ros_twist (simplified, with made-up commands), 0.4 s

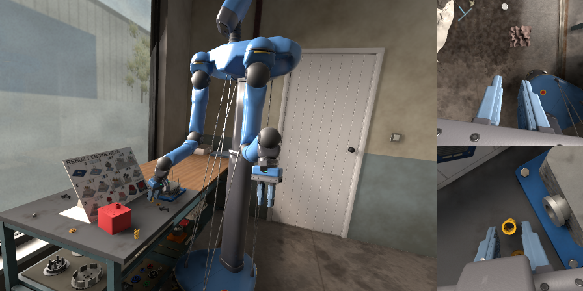R 399 -159 32, 8 -37 -93, -98 -20 0, 32. L 286 471 226, 10 14 -98, 26 -96 -11, 24. Base. Camera 873 841 527, -67 -72 -17, -74 67 8

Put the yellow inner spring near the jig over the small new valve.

right_twist: {linear: {x: -0.001, y: -0.001, z: -0.003}, angular: {x: 0.00, y: 0.00, z: 0.00}}
right_gripper: {position: 0.000}
left_twist: {linear: {x: 0.000, y: 0.000, z: 0.000}, angular: {x: 0.00, y: 0.00, z: 0.00}}
left_gripper: {position: 0.024}
cmd_vel: {linear: {x: 0.000, y: 0.000}, angular: {z: 0.000}}
